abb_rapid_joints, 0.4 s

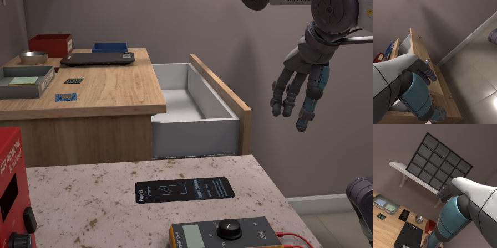R joints 112 57 -24 124 -123 99 -139, 672 -317 1266, 48 0 -88, 88 0 48, 119, tips 21 -14 152, 30 130 154, 6 130 155. L joints 108 72 -77 134 94 -54 -36, 535 173 832, 19 1 -98, 0 100 1, 73, tips 21 -11 153, 30 -104 155, 6 -104 155. Torso joints 289. Camera 868 930 1083, -14 -94 -32, -99 15 0
T_ROB_R: MoveAbsJ [112.5,57.5,-24.3,124.0,-122.6,99.0,-138.6], vmax, fine, tool0;
T_ROB_R: g_MoveTo 119.0;
T_ROB_R: Set_thumb [21.3,-13.5,151.9];
T_ROB_R: Set_index [30.0,129.6,153.6];
T_ROB_R: Set_middle [5.7,130.3,154.5];
T_ROB_L: MoveAbsJ [108.3,72.4,-77.0,134.3,94.5,-54.3,-35.9], vmax, fine, tool0;
T_ROB_L: g_MoveTo 72.7;
T_ROB_L: Set_thumb [21.3,-11.3,153.3];
T_ROB_L: Set_index [29.6,-104.3,154.5];
T_ROB_L: Set_middle [5.9,-104.4,154.7];
Set_torso [289.2];

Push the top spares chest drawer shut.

T_ROB_R: Set_index [30.0,129.5,153.6];
T_ROB_R: Set_middle [5.7,130.2,154.5];
T_ROB_L: MoveAbsJ [106.2,61.2,-80.7,138.5,71.9,-51.9,-17.7], vmax, fine, tool0;
T_ROB_L: g_MoveTo 72.6;
T_ROB_L: Set_thumb [21.6,-11.0,153.4];
T_ROB_L: Set_index [29.6,-104.7,154.2];
T_ROB_L: Set_middle [5.9,-104.8,154.9];
